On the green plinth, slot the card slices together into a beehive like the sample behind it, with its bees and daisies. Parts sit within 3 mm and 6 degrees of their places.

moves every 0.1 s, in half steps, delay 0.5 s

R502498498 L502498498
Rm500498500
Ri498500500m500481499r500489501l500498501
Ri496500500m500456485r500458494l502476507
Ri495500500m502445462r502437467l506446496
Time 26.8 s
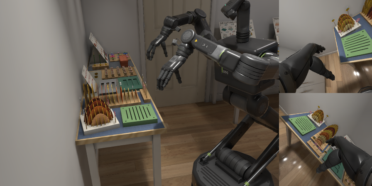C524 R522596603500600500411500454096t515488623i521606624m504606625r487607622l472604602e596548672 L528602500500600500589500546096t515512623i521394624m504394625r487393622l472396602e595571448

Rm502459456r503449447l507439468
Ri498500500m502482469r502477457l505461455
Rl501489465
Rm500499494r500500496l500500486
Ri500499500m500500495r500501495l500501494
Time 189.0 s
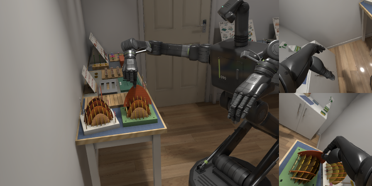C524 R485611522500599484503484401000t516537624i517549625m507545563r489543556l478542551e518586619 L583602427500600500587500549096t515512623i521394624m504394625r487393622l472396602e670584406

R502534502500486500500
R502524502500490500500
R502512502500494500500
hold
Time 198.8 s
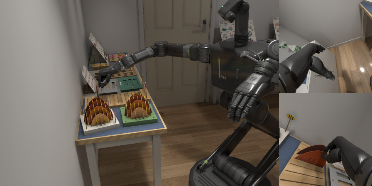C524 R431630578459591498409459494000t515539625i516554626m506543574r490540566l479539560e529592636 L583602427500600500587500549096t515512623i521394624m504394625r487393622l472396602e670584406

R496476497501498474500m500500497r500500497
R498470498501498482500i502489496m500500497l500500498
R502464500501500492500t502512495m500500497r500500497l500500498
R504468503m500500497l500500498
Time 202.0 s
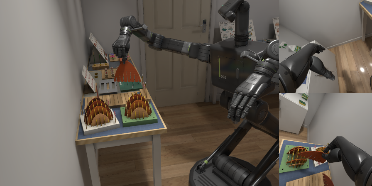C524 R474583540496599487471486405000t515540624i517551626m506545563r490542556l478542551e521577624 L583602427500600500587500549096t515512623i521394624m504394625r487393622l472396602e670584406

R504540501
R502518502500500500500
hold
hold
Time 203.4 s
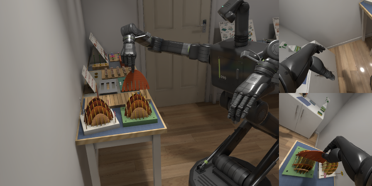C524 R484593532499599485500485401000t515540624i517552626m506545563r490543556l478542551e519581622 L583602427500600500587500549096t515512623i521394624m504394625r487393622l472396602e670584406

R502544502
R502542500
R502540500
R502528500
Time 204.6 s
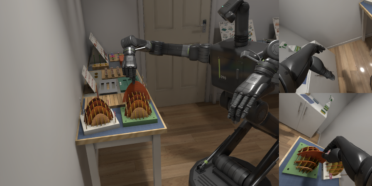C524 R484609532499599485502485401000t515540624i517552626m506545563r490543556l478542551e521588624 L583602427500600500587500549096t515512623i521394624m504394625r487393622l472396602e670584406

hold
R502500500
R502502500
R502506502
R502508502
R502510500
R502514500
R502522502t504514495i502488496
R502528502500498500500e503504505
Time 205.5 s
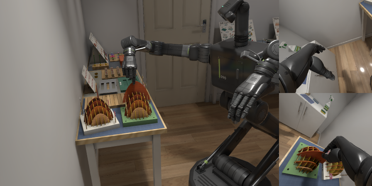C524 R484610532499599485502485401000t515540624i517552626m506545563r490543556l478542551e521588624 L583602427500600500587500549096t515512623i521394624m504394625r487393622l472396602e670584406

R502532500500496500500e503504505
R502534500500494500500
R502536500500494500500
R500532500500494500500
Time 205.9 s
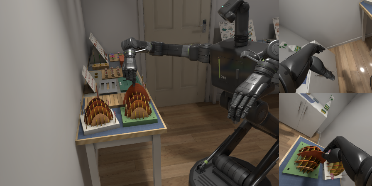C524 R484613532499599485502486401000t515540624i517552626m506545563r490543556l478542551e521589625 L583602427500600500587500549096t515512623i521394624m504394625r487393622l472396602e670584406

R500522500
R502512500
hold
hold
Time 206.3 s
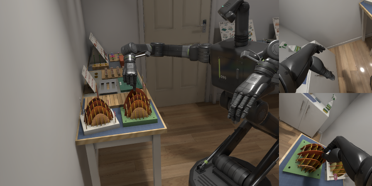C524 R484620532500599486505486401000t516540624i517552626m506545563r490543556l478542551e521590626 L583602427500600500587500549096t515512623i521394624m504394625r487393622l472396602e670584406

hold
Rt502507498i501494498
R502496500t500501500i500501500
R502494500t500499500
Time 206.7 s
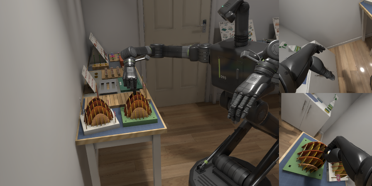C524 R484625532500599486507486401000t516540624i517552626m506545563r490543556l478542551e521592625 L583602427500600500587500549096t515512623i521394624m504394625r487393622l472396602e670584406

R502490500t500499499i499502500
R502486502t500499499i499503500
R500478502t500499499i499505500
R500454502t500495500i498514501m500499504r500499504l500499503
R497428504500502500500t500494500i498517500m500498507
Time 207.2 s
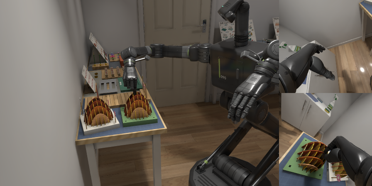C524 R484624532500599486507486401000t515539625i517552626m506545563r490543556l478542551e522592626 L583602427500600500587500549096t515512623i521394624m504394625r487393622l472396602e670584406

R483416515500514500500t500497500i499509499m500498508r500498507l501498506
R469420527500526500500t500501500i500500499m500500503r500499504l500499503e503468505
R459442536500534500500t500502500m500500502r500500502l500500503
R455464539500538500500i500496500m500500502r500500502l500500502
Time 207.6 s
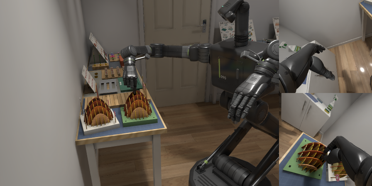C524 R484622532500599486507486401000t515536624i517552626m506545563r490543556l478542551e521591625 L583602427500600500587500549096t515512623i521394624m504394625r487393622l472396602e670584406

R450482540500540500500i500498500m500500502
R450490540500540500500m500500502r500500502
R450498540500540498500m500501502r500500502l501500501
R450502540502540500500
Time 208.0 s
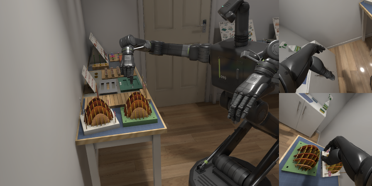C524 R480607535499599486498486401006t515532624i515564626m506543570r490541562l478540556e521586625 L583602427500600500587500549096t515512623i521394624m504394625r487393622l472396602e670584406

R450504540502540500500
R450504540502540500500l500499501
R453506538500540500500
R451506538500540500500
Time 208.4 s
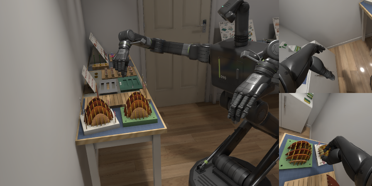C524 R470602543496599486471486405004t515533624i515561626m506543572r490541564l478540558e523584628 L583602427500600500587500549096t515512623i521394624m504394625r487393622l472396602e670584406

R451506538502540500500e498492498
R450504540502540500500e497490495
R453504538500540500500e497494495
R453506538500540500500e494496491
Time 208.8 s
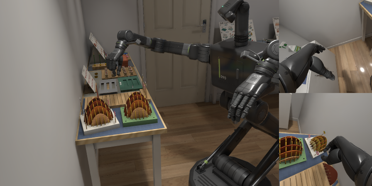C524 R459603551493599489445487418004t515533624i515561626m506544574r490541566l479540559e524584630 L583602427500600500587500549096t515512623i521394624m504394625r487393622l472396602e670584406

R451508538502540500500
R451506538502540500500
R450514540502540500500
R451518538502540500500
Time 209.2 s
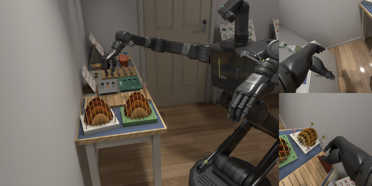C524 R448605559491599492423488437004t515533624i515561626m506544574r490541566l478539560e525583630 L583602427500600500587500549096t515512623i521394624m504394625r487393622l472396602e670584406

R453534538502538500500
R458550533500534500500
R474556522500524500500
R488550510500512500500
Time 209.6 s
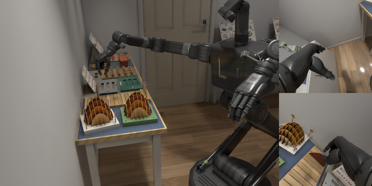C524 R437607568490599495408489462004t515533624i515561626m506544574r490541566l478539560e523583627 L583602427500600500587500549096t515512623i521394624m504394625r487393622l472396602e670584406

R499530504
hold
hold
hold
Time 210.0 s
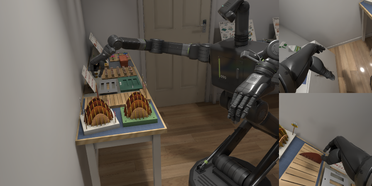C524 R427614575489599499401489488004t515533624i515561626m506544574r490541566l478539560e520584623 L583602427500600500587500549096t515512623i521394624m504394625r487393622l472396602e670584406

hold
hold
hold
R498512500
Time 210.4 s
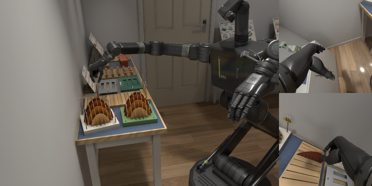C524 R425621577490599499401490493004t515533624i515561626m506544574r490541566l478539560e520587622 L583602427500600500587500549096t515512623i521394624m504394625r487393622l472396602e670584406

R496526497
R496532499e498504498
R500526500
R502512500
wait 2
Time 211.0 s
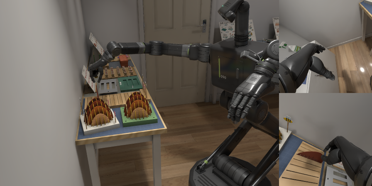C524 R425622577489599499401489493004t515533624i515561626m506544574r490541566l478539560e520587622 L583602427500600500587500549096t515512623i521394624m504394625r487393622l472396602e670584406

R502498500t500502500i500496500
Rt500505500i501494500
Ri501494500
Rt500505500i501494500
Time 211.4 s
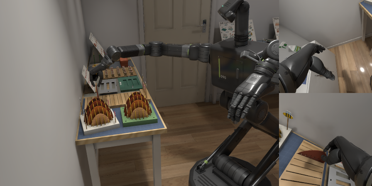C524 R424628576490599499401490493004t515533624i515561626m506544574r490541566l478539560e519588622 L583602427500600500587500549096t515512623i521394624m504394625r487393622l472396602e670584406

Rt500504500i501495499
Rt500504500
Rt500503499i500496499
Rt501507497i501491497m500500499r500500499l501500499
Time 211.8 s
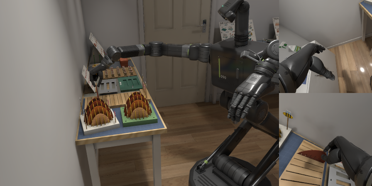C524 R424628576490599499401489493000t515536624i516557626m506544574r490541566l478539560e519588622 L583602427500600500587500549096t515512623i521394624m504394625r487393622l472396602e670584406

Rt501511495i502486495m500500497r500500497l501500497
Rt501513495i502486494
R502494500i502487495m500500497r500500497l501500497
R502482500500502500500m500500497r500500497l501501497
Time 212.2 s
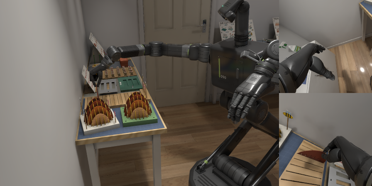C524 R424628576490599499401489493000t515539625i517553626m506544574r490541566l478539560e519588622 L583602427500600500587500549096t515512623i521394624m504394625r487393622l472396602e670584406

R502466500m500500497
R502456500m500500497r500500497l500500498
R504456501m500500497l500500498
R502470500m500500497r500501497l500500498
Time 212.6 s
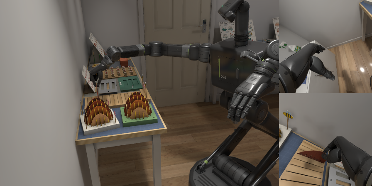C524 R424628576490599499401489493000t515540624i517551625m506544571r490540563l479539557e519588622 L583602427500600500587500549096t515512623i521394624m504394625r487393622l472396602e670584406

R502486500
Rt502513495m500500497l500501499
hold
R504494499500498502500m500501498r500501499l500501499
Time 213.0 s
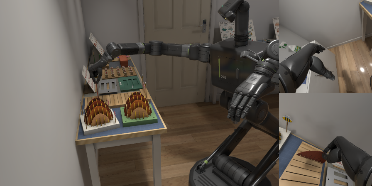C524 R424622576490599499401490494000t515540624i517551626m506544567r490540560l479540554e519586622 L583602427500600500587500549096t515512623i521394624m504394625r487393622l472396602e670584406

R519484487500488500500
R535472472500476500500
R549462462500466500500r499501499l500501499
R554458457500462500500
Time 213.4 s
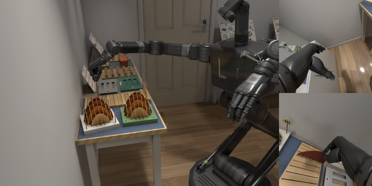C524 R424619576490599499401490494000t515540624i517551626m506544564r490541557l479540552e519585621 L583602427500600500587500549096t515512623i521394624m504394625r487393622l472396602e670584406

R554456457500460500500
R554458457500460498500
R556456457498460498500e506486509
R556456457498460500500
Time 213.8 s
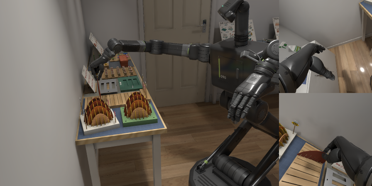C524 R429616572489599498402489483000t515540624i517551626m506545563r490542557l478541551e520585623 L583602427500600500587500549096t515512623i521394624m504394625r487393622l472396602e670584406

R556456457498460500500
R554456457498460500500
R554458457500460498500
R554458457500460498500
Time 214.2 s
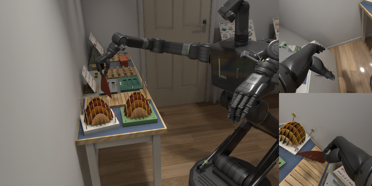C524 R440607563491599496411490456000t515540624i517551626m506545563r490543556l478542551e522584626 L583602427500600500587500549096t515512623i521394624m504394625r487393622l472396602e670584406

R554456457500462500500
R554456457498462500500
R554456457498460500500
R554458457500460498500e492482478
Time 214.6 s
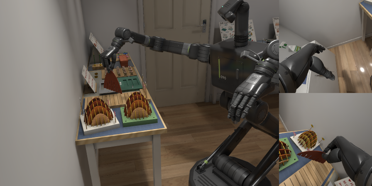C524 R451599554492599492427489432000t515540624i517551626m506545563r490543556l478542551e523582627 L583602427500600500587500549096t515512623i521394624m504394625r487393622l472396602e670584406

R554460457500460498500
R554460457500460500500
R554470457498460500500
R554476457498462500500
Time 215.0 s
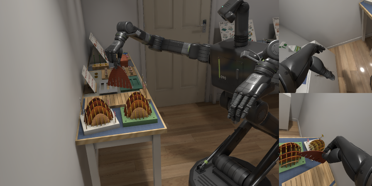C524 R463590545495599490449489415000t515540624i517551626m506545563r490543556l478542551e521580624 L583602427500600500587500549096t515512623i521394624m504394625r487393622l472396602e670584406

R550500460500464498500
R545520465500468498500
R530538479500480500500
R514542492498490500500e502518513
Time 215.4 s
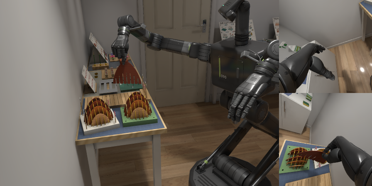C524 R474582536498599489476489403000t515540624i517551626m506545563r490543556l478542551e518576618 L583602427500600500587500549096t515512623i521394624m504394625r487393622l472396602e671583407

R506530501
R502510502
hold
hold
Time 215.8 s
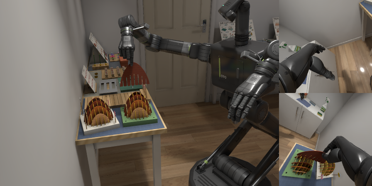C524 R484584527501599489500489401000t515540624i517551626m506545563r490543556l478542551e516577613 L583602427500600500587500549096t515512623i521394624m504394625r487393622l472396602e671583407

hold
hold
R500500502
hold
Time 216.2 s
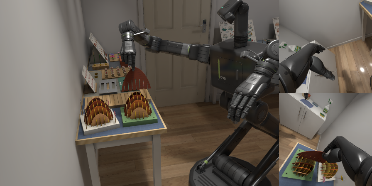C524 R484589527502599489503489401000t515540624i517551626m506545563r490543556l478542551e516579614 L583602427500600500587500549096t515512623i521394624m504394625r487393622l472396602e670585406

hold
hold
hold
hold
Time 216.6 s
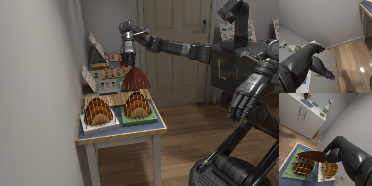C524 R484589527502599489503489401000t515540624i517551626m506545563r490543556l478542551e516579614 L583602427500600500587500549096t515512623i521394624m504394625r487393622l472396602e670585406

hold
hold
hold
R504496503
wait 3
R502500502
R504504503
R504516503498500500500
R502528502
R502534502
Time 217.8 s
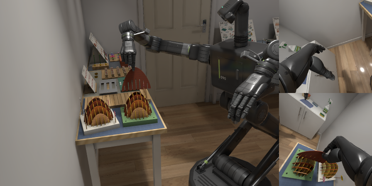C524 R484589527502599489503489401000t515540624i517551626m506545563r490543556l478542551e516579615 L583602427500600500587500549096t515512623i521394624m504394625r487393622l472396602e670585406

R502534500
R502534500
R502534502
R502534502t503513495i502488495
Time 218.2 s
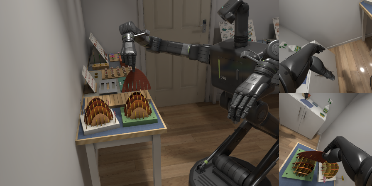C524 R485592527502599488503488401000t515540624i517551626m506545563r490543556l478542551e516580615 L583602427500600500587500549096t515512623i521394624m504394625r487393622l472396602e670585406

R502532502
R502524500
R502512500
hold
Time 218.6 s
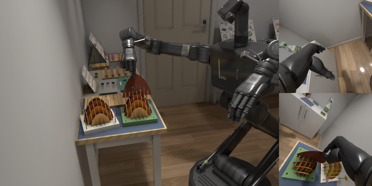C524 R485599527502599488503488401000t515540624i517551626m506545563r490543556l478542551e517584617 L583602427500600500587500549096t515512623i521394624m504394625r487393622l472396602e670585406

hold
R502498502
hold
hold
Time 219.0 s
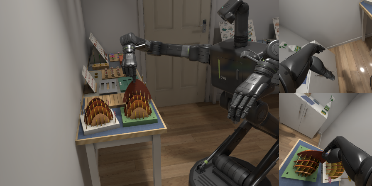C524 R485606527502599488503488401000t515540624i517552625m506545563r490543556l478542551e518587619 L583602427500600500587500549096t515512623i521394624m504394625r487393622l472396602e670585406

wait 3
R502500500
R500502500500498502500
hold
R502502500
R502504500
R502506502
